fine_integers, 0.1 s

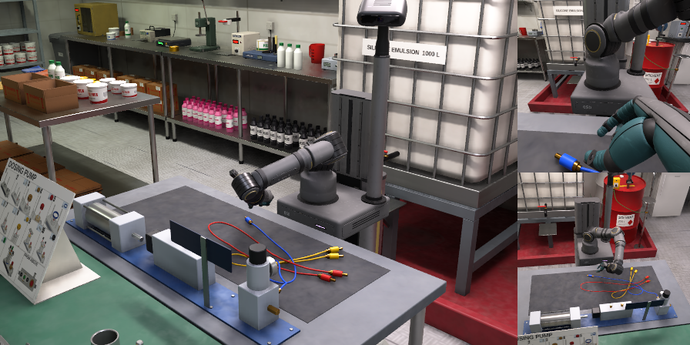R 384 17 967, -18 -66 -73, -95 30 -3, 13, tips 12 21 105, 13 57 106, 5 37 62. Base. Camera 1548 1237 1696, -65 -68 -34, -72 70 -2
38410,1715,96745,14614,-20066,6092,1309,1207,2132,10468,1255,5728,10584,537,3674,6204,0,0,0

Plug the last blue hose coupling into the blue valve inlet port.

39089,2018,95435,13725,-20267,6102,1261,1225,2139,10470,1249,5702,10582,529,3601,6153,-3,8,1
